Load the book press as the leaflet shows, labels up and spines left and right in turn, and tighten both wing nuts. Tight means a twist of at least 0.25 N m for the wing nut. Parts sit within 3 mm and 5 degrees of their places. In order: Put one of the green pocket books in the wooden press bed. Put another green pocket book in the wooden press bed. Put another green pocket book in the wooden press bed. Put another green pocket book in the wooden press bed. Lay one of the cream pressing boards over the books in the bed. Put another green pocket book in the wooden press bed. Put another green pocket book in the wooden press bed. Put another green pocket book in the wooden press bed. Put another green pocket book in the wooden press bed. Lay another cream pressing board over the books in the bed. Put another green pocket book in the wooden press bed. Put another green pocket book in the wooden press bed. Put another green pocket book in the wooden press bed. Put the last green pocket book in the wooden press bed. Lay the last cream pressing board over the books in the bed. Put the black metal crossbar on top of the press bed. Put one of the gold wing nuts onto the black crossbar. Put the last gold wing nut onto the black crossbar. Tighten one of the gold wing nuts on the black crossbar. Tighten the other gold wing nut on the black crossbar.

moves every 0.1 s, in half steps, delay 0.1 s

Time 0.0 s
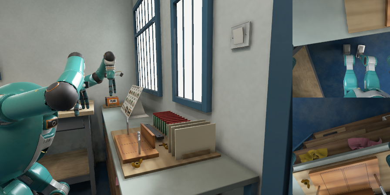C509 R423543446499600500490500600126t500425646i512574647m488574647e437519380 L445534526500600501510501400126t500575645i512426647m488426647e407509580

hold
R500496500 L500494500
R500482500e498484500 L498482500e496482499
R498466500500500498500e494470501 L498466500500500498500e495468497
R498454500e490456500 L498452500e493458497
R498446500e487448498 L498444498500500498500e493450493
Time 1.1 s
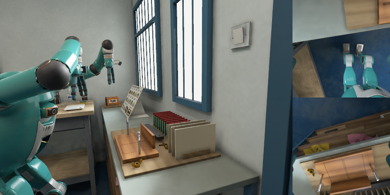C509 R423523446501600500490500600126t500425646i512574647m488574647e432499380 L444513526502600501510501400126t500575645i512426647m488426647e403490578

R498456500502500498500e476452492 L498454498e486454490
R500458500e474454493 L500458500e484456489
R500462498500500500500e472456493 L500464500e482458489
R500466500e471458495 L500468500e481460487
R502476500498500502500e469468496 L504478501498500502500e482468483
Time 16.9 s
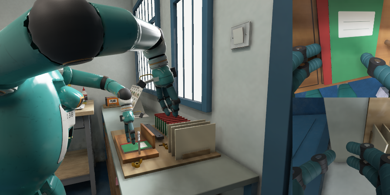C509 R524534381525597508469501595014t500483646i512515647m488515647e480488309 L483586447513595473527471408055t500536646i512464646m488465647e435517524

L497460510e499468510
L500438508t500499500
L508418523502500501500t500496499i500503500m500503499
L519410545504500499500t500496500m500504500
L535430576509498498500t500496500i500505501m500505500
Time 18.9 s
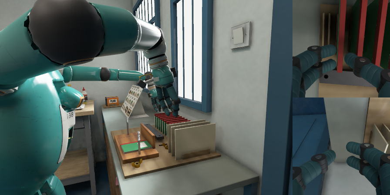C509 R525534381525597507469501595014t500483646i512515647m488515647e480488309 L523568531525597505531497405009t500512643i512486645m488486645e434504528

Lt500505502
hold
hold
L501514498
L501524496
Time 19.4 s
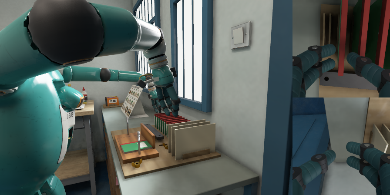C509 R525534381525597508469501595014t500483646i512515647m488515647e480487309 L523568531525597505531497405016t500517645i512484646m488484647e434504528

L501528496500502500500
L501522498t500496500i500504500m500504500
L500514500i500505500m500505500
Lt500495500m500505500
Lt500495500i500505500m500505500
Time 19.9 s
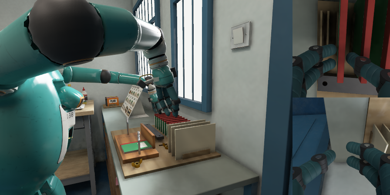C509 R524534381525597508469501595014t500483646i512515647m488515647e480488309 L523574531525597505530497405008t500513645i512488647m488488647e435507527

Lt500495500i500505500m500505500
Lt500499500i500501500m500501500
Lt500489495i500508496m500509496
Lt500478487i500517491m500517491
Lt500471482i500523488m500523488
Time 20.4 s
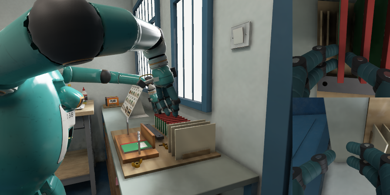C509 R525534381525597507469501595014t500483646i512515647m488515647e480488309 L523574531525597505530497405004t500511645i512490646m488490647e435507527

Li500522489
L499496498m500523488
L497482497502500501500
L493468496504500501500
L487456494504500501500
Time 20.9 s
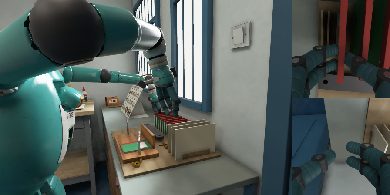C509 R525534381525597508469501595014t500483646i512515647m488515647e480488309 L523570530525597507530499405003t500510645i512490646m488490646e434505528

L477448492
L466430488502500501500
L455418483e458448530
L445418466498500499500e450446530
L436430445494502498500
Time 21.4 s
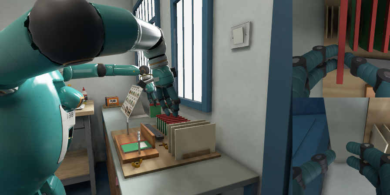C509 R525534381525597508469501595014t500483646i512515647m488515647e480487309 L512552525525597508530500405003t500510644i512490646m488490646e424493535

L435452422490502497500
L432474402486502498500
L432484392484502498500
L433486390485502496500
L433494390485504496500
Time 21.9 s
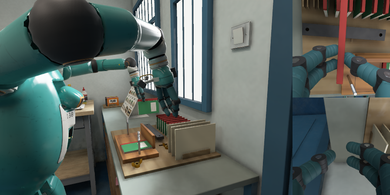C509 R525534381525597508469501595014t500483646i512515647m488515647e480487309 L491543496529596496528487405002t500510644i512490646m488490646e413488541

L433502388484504498500
L433510390484502498500i500523488
L433518390484502498500e507504498
L436532395484504498500
L443542407487504496500
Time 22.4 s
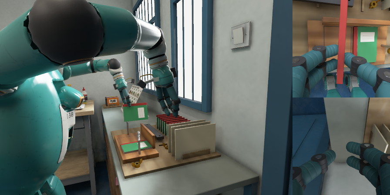C509 R524534381525597508469501595014t500483646i512515647m488515647e480487309 L474548470532593483525475407002t500510644i512490646m488490646e414489540

L461562437
L480576466496500501500
L490566485
L495546495498500499500
L499522498
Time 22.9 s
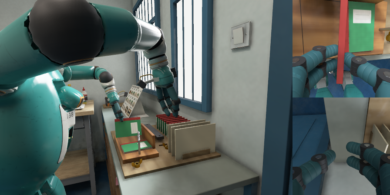C509 R525534382525597507469501595014t500483646i512515647m488515647e480487309 L468564460532592479525471408002t500510644i512490646m488490646e418501539

hold
L500500500
hold
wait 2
L510512503504500499500
L519522505506498500500
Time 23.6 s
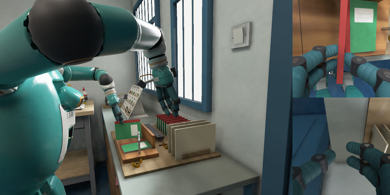C509 R524534381525597508469501595014t500483646i512515647m488515647e480487309 L469565460532592479524471407002t500510644i512490646m488490646e419502538

L517526505506498500500
L512524503t500480489i500518492m500518492
L508514502502500499500t500493497i500506498m500506498
Lt500501500i500499500m500499500
Lt500502500i500498500m500498500
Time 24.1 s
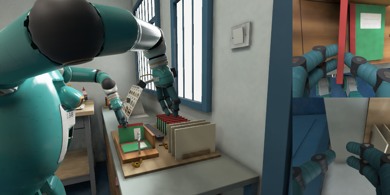C509 R524534381525597507469501595014t500483646i512515647m488515647e480487309 L472571461533593484525475406004t500511645i512490647m488490647e421505537

Lt500503500i500497500m500497500
Lt500504500i500496500m500496500
Lt500512500i500489500m500489500
Lt500510501
Li500493500
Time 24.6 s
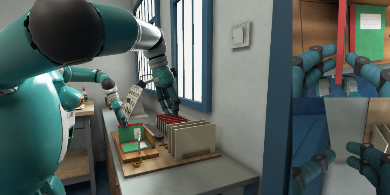C509 R525534381525597508469501595014t500483646i512515647m488515647e480487309 L472571461533593484525475406020t500519645i512482647m488482647e421505537

Lm500497500
L500502500t500504500i500497500m500496500
L501506498496500505500t500512500i500489500m500489500
L502512499495502511500t500513500i500488500m500488500e504496499
L500516508494502513500e498494501
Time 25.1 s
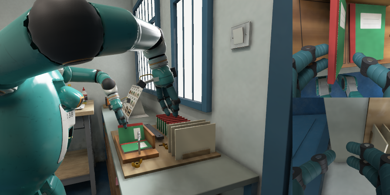C509 R524534381525597507469501595014t500483646i512515647m488515647e480487309 L472572461529594482525474407046t500532646i512469647m488469647e421505537

L498520516492502512500
L495526526492502512500
L491530531494502513500
L491536531494502513500
L494540528495502511500
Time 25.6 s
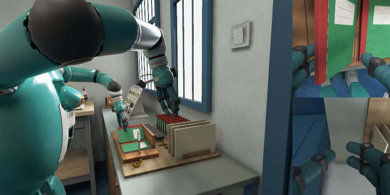C509 R524534381525597508469501595014t500483646i512515647m488515647e480487309 L470580467517595475527472408055t500537646i512465647m488465647e417506539

L495536526496502507500
L493526525
L490516528
L490508528
L493502519
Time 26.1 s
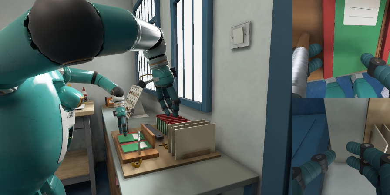C509 R524534381525597508469501595014t500483646i512515647m488515647e480487309 L468586474513595473527471408055t500537646i512465647m488465647e412507541

hold
L500500500
hold
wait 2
L505500491
L509498482
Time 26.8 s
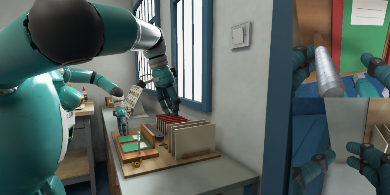C509 R524534381525597507469501595014t500483646i512515647m488515647e480487309 L468586475513595473527471408055t500537646i512465647m488465647e411508541

L511498476
L509500474
L505500481
L503500490
hold
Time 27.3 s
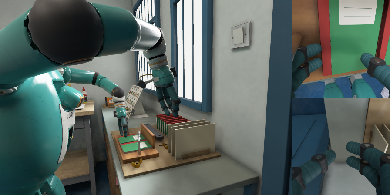C509 R525534381525597507469501595014t500483646i512515647m488515647e480487309 L470586470513596474527471408055t500537646i512464647m488465647e416510539

L500498500
L498492506
L497482510
L496460507e492468508
L496436505
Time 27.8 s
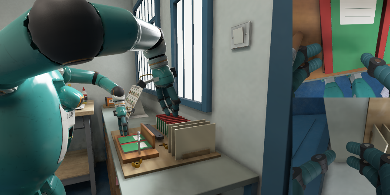C509 R525534381525597507469501595014t500483646i512515647m488515647e480487309 L470581471514595473527471408055t500537646i512464647m488465647e414506540

L497410503
L500392506500500500500t500497500i500503500m500503500
L526398528504498499500t500493499i500505499m500505499
L555418550509498498500t500497500i500503500m500503500
L580450570511498497500t500495500i500505500m500505500
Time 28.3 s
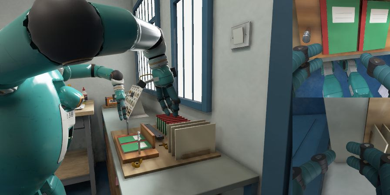C509 R524534381525597508469501595014t500483646i512515647m488515647e480487309 L473558475515596476528473408048t500533645i512467646m488468646e412493541

L595476582514498495500t500496500i500504500m500503500e528488487
L600492588516498494500t500485497i500511498m500511498
L602498588516498494500t500495500i500505500m500505500
L602510588516498494500t500496500i500504500m500504500
L600524588517496492500t500498501i500503501m500503501
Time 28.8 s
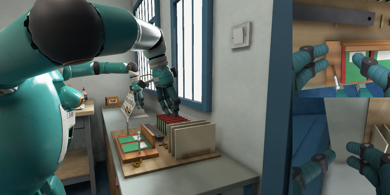C509 R524534381525597507469501595014t500483646i512515647m488515647e480487309 L500552498519597488528483406030t500523645i512476646m488476646e423493536

L601534586517496492500i500504501m500504501
L597540583516498494500t500496500i500504500m500504500
L587542576516498494500t500496500i500505500m500505500
L575542566514498494500i500503499m500503499
L548542542t500490496i500509497m500509497
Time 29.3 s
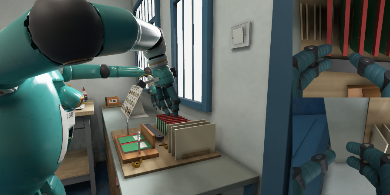C509 R525534381525597507469501595014t500483646i512515647m488515647e480487309 L526561520524597502530494405021t500519645i512481647m488481647e439500523

L522542519505498497500t500499500i500503500m500503500
L507528506t500494498i500505499m500505499
L501510502502500499500t500504502i500498501m500498501
Lt500495499i500504499m500504499
Lt500504502i500498501m500498501
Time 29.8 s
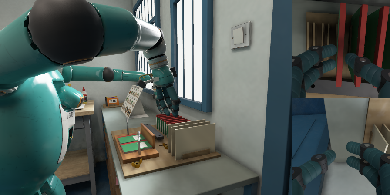C509 R524534381525597508469501595014t500483646i512515647m488515647e480487309 L531568525526596505530497405012t500514644i512485646m488485645e442504520

hold
hold
L500512500
L500524500
L498528499
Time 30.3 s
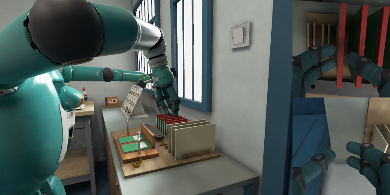C509 R524534381525597508469501595014t500483646i512515647m488515647e480487309 L531569525526596505530497405016t500517645i512484646m488484646e442505520

L500524500t500496500i500504500m500503500
L500514500t500495500m500504500
Lt500495500i500505500m500504500
Lt500495500i500505500m500504500
Lt500495500i500505500m500504500
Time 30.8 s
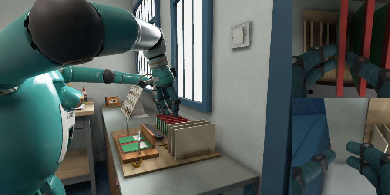C509 R524534381525597508469501595014t500483646i512515647m488515647e480487309 L531573525526596505530497405007t500512646i512489647m488488647e442507519

Lt500500499i500501500m500505500
Lt500493497i500505498m500504498
Lt500482490i500513493m500512494
Lt500472484i500521490m500519490
Lt500471482i500522488m500521489
Lt500472483
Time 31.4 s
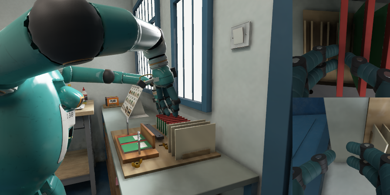C509 R524534381525597508469501595014t500483646i512515647m488515647e480487309 L531574525526596505531497405003t500510645i512490646m488490646e442507520

hold
L500496500
L497482497504500501500
L493466496506500502500
L485452494504500501500
L473444493501500502500
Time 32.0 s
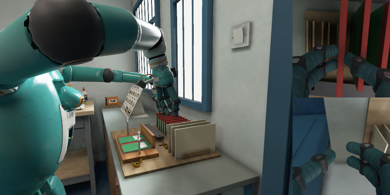C509 R525534381525597508469501595014t500483646i512515647m488515647e480487309 L529567524525596508531500405003t500510645i512490646m488490646e440502522

L462424487
L451410482
L446404479500496500500
L442408476498486499500
L448432463497456497500e468452518
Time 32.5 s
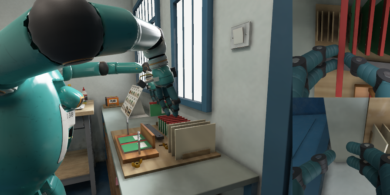C509 R524534381525597508469501595014t500483646i512515647m488515647e480487309 L517546520525596509533500406003t500510645i512490646m488490646e429489532

L453458452495426495500
L459478445496412493500
L465484447496410493500
L467490447496408493500
L467492447496406493500
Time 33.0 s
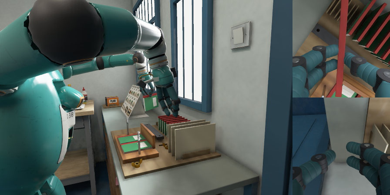C509 R524534381525597507469501595014t500483646i512515647m488515647e480488309 L504537506519595524591492459003t500510645i512490646m488490646e429483530

L466492449496406493500
L466492449496408491500
L469494448498408491500
L468498450500408494500e530482465
L468504450502408494500e528460460
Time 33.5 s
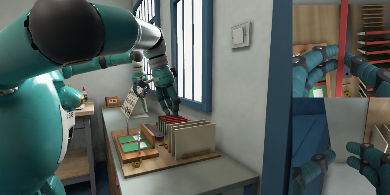C509 R524534381525597507469501595014t500483646i512515647m488515647e480487309 L495536493504595531592484535003t500510645i512490646m488490646e438481523

L468506450505408495500e528462458
L468514450507406496500e528470458
R500500500 L470512452507408496500e523478463
L469512454507408496500e521494470
L469518454507408498500t500474484i500522488m500522489e518506480
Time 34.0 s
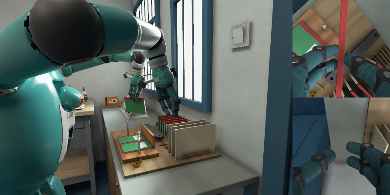C509 R525534381525597508469501595014t500483646i512515647m488515647e480487309 L486538480481593531531476592003t500510645i512490646m488490646e444474512

L471540457507416498500
L475560462507428498500
L482578476504454499500
L489586487502480501500
L495572495500494500500
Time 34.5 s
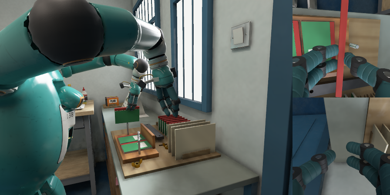C509 R524534381525597508469501595014t500483646i512515647m488515647e480488309 L479553470467592520472470591003t500510644i512490646m488490646e448482510

L499550498
L501524498
L500508500
L500500500
hold
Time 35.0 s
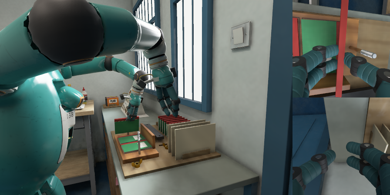C509 R524534381525597508469501595014t500483646i512515647m488515647e480487309 L479563470467592519471471591003t500510644i512490646m488490646e449486510

hold
L509510507500498500500
L515520513498496499500
L514524510498496499500
L510520507t500480489i500517492m500517492
L505512504t500493497i500506498m500506498
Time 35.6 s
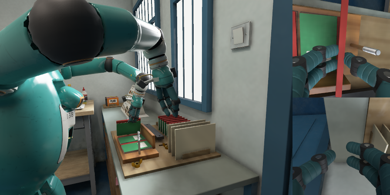C509 R524534382525597507469501595014t500483646i512515647m488515647e480488309 L481567472466593518469472591003t500510644i512490646m488490646e450489510

Lt500501500i500499500m500499500
Lt500502500i500498500m500498500
Lt500503500i500497500m500497500
Lt500504500i500496500m500496500
Lt500512500i500489500m500489500
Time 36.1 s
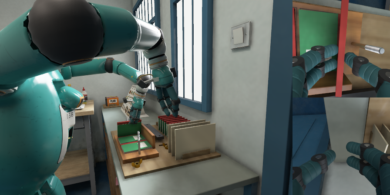C509 R524534381525597508469501595014t500483646i512515647m488515647e480488309 L482568472467593518469472591009t500513645i512487646m488487646e450489510

Lt500510500m500491500
Li500493500
hold
L502500501501500498500t500504500i500496500m500495500
L499506502502502494500t500512500i500488500m500487500
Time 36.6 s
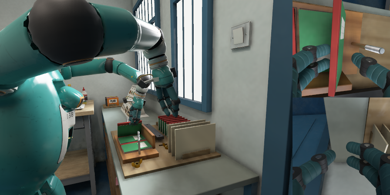C509 R524534381525597508469501595014t500483646i512515647m488515647e480488309 L482568472467593518469472591030t500524645i512477647m488477646e450489510

L498512501503506490500t500512500i500488500
L500516494505508489500
L505520483506508487500
L507526475504508487500
L508530471503508488500
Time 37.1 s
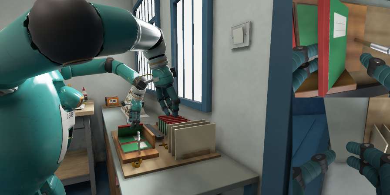C509 R524534381525597507469501595014t500483646i512515647m488515647e480488309 L482572470477595523471471591054t500536645i512465647m488465646e450490508

L508536471505508489500
L508540471505508489500
L507536475502504492500
L508526477
L509516474
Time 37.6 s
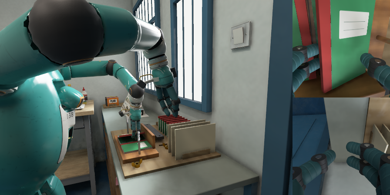C509 R524534381525597507469501595014t500483646i512515647m488515647e480488309 L485581463487595527474470592054t500536645i512465647m488465646e454495502

L510508470
L506502479
hold
hold
hold
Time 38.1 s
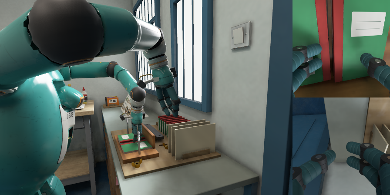C509 R524534381525597508469501595014t500483646i512515647m488515647e480488309 L486583458487595527474471592054t500536645i512465647m488465646e456497498

L500474500
L502444499500504500500i500501500m500501500
L509418505499514502500
L516410517499530504500t500497500i500504500m500503500
L526434534496554505500t500493499i500505499m500505499
